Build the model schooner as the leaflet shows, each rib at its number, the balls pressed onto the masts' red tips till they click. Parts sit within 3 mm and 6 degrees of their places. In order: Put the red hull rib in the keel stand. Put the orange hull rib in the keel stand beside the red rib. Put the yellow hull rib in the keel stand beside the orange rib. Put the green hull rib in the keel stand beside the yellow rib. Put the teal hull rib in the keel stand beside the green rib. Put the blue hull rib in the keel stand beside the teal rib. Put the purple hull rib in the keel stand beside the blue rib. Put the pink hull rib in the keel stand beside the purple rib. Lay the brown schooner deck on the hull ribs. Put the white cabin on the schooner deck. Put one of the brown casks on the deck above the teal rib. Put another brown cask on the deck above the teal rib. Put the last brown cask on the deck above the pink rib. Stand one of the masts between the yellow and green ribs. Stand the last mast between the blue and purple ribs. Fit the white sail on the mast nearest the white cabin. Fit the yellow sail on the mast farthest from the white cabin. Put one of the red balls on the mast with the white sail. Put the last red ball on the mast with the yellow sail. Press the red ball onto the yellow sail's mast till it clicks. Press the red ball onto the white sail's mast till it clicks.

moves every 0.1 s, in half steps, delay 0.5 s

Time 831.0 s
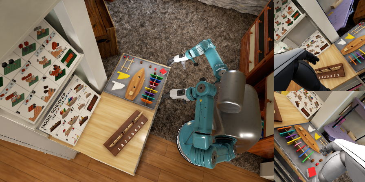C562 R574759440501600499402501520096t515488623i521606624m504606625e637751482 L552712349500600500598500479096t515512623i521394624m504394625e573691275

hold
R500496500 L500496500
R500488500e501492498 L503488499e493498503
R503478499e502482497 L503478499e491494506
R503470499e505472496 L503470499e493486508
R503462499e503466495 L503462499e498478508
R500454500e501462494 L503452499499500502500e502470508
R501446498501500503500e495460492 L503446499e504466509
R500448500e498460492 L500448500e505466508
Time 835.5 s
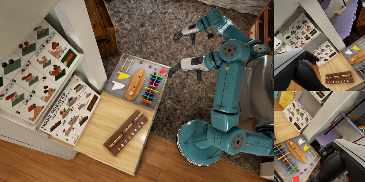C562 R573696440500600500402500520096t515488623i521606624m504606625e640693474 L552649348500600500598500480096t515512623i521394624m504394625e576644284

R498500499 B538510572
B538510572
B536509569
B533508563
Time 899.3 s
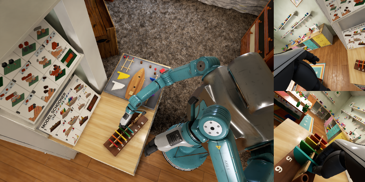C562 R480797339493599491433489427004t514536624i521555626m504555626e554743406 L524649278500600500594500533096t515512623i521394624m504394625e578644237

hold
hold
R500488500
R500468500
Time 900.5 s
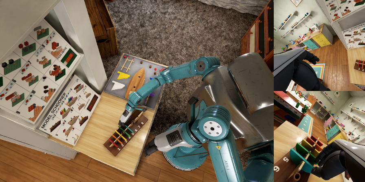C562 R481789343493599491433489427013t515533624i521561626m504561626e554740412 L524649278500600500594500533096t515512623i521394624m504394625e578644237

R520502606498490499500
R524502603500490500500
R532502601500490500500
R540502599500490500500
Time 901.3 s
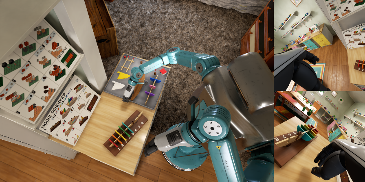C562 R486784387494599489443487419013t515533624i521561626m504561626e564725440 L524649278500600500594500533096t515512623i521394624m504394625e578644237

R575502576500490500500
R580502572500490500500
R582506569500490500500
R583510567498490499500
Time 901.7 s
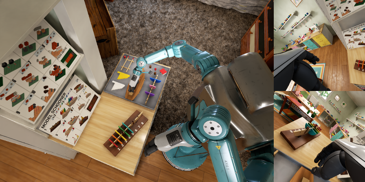C562 R496784407494599488449487415013t515533624i521561626m504561626e574718449 L524649278500600500594500533096t515512623i521394624m504394625e578644237

R582516566498490499500
R578526564500492500500
R565536551500494500500
R541544532501496498500
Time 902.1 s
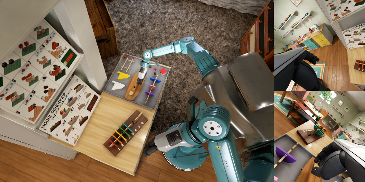C562 R511784424494599487456485412013t515533624i521561626m504561626e588715453 L524649278500600500594500533096t515512623i521394624m504394625e578644237

R520536517501498498500
hold
R502504501
hold
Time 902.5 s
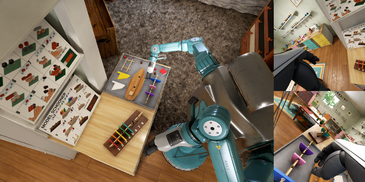C562 R528787438494599486462484409013t515533624i521561626m504561626e599716452 L524649278500600500594500533096t515512623i521394624m504394625e578644237

hold
R498508499500496500500
R497516501500492500500
R497522501e479506499
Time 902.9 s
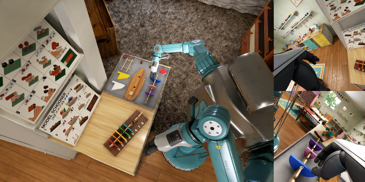C562 R534794442494599485463484408013t515533624i521561626m504561626e600719451 L524649278500600500594500533096t515512623i521394624m504394625e578644237

R500526500
R500528500
R500528500
R500520500
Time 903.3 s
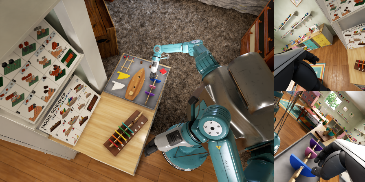C562 R534795442495599486464485408013t515533624i521561626m504561626e600719451 L524649278500600500594500533096t515512623i521394624m504394625e578644237

R500512500
R500506500
hold
hold
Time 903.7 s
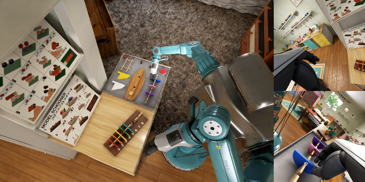C562 R533801442495599485466485407013t515533624i521561626m504561626e596722450 L524649278500600500594500533096t515512623i521394624m504394625e578644237

hold
Rt500506500i500494500m500494500
hold
Rt500506500i500494500m500494500
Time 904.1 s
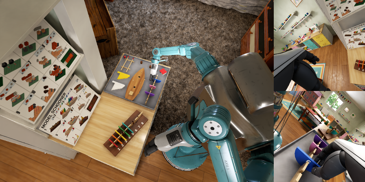C562 R533803442495599485466485407013t515533624i521561626m504561626e595724448 L524649278500600500594500533096t515512623i521394624m504394625e578644237

Ri500493500m500494500
Rt501505498i500496498m500498498
Rt501511496i499493497m500497498
Rt502517494i499492496m500497497
Rt502515494
Rt502515495i499490496m500495498
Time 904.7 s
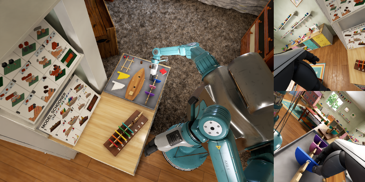C562 R533803442495599486466485407004t515537625i521556626m504556626e595724448 L524649278500600500594500533096t515512623i521394624m504394625e578644237

hold
R500488500
R500466500
R500450500
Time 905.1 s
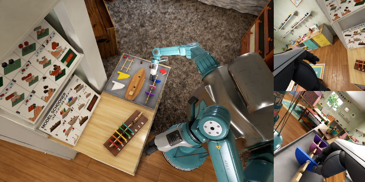C562 R533803442495599486466485407002t515538624i521554626m504555625e595724448 L524649278500600500594500533096t515512623i521394624m504394625e578644237

R500446500
R500438488
R499428467500504500500e535462516
R500432439498506499500
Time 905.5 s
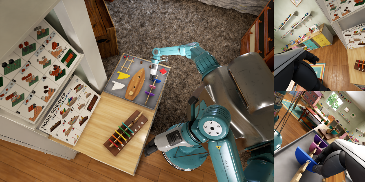C562 R533802442495599486466485407001t515538624i521554626m504555625e596723449 L524649278500600500594500533096t515512623i521394624m504394625e578644237

R499450413498508499500e544496494
R497468397500510500500e538518483
R495480389499512502500e532530478
R494488386499512502500e519526481
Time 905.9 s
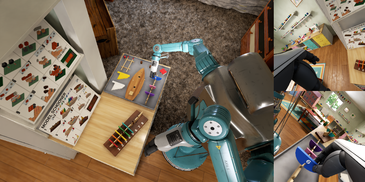C562 R533791442495599486466485407001t515538624i521554626m504554625e600717452 L524649278500600500594500533096t515512623i521394624m504394625e578644237

R491494387497512501500
R486496388497510501500
R478496390497510501500
R467494393499512502500
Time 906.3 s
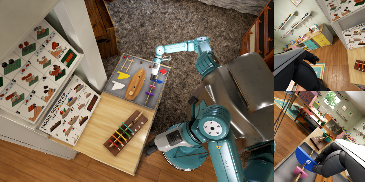C562 R533780425495599486461486409001t515538624i521554626m504554625e609715452 L524649278500600500594500533096t515512623i521394624m504394625e578644237

R457496397500512500500
R445496401498510499500
R435496407498510499500
R427496416500512500500e423566442
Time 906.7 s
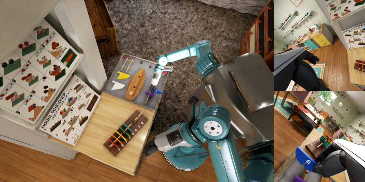C562 R531778402493599487454485413001t515538624i521554626m504554625e610719449 L524649278500600500594500533096t515512623i521394624m504394625e578644237

R421496422500512500500e423564430
R416498426499512502500e422556424
R413500428499510502500e422544420
R412506430500510500500
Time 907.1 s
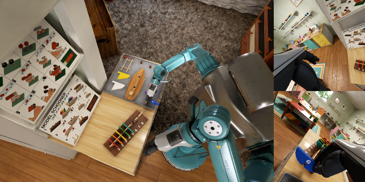C562 R523778380492599487447485416001t515538624i521554626m504554625e597727446 L524649278500600500594500533096t515512623i521394624m504394625e578644237

R413512431500510500500
R429522440499508502500t501514495
R452532459499504502500
R475530480
